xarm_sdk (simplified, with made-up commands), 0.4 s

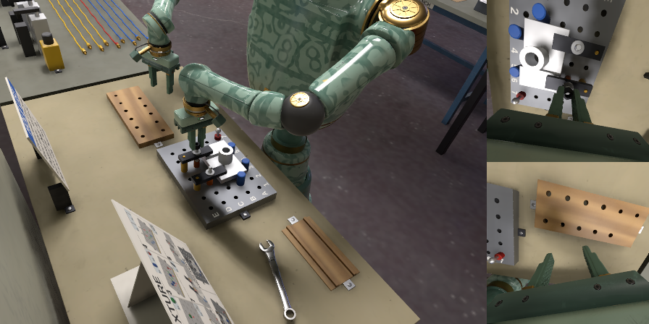R 304 -323 998, 1 0 -100, 26 -97 0, 56. L 374 -53 978, -1 1 -100, 98 -18 -1, 16. Base. Camera 871 563 1681, -54 -47 -69, -72 68 10
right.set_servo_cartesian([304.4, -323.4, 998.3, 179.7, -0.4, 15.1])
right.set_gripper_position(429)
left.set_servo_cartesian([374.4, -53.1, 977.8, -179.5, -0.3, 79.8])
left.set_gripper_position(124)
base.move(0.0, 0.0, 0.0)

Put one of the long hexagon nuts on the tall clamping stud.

right.set_servo_cartesian([304.4, -323.6, 998.2, 179.7, -0.4, 15.1])
left.set_servo_cartesian([374.3, -52.7, 973.2, -179.6, -0.4, 79.7])
left.set_gripper_position(54)
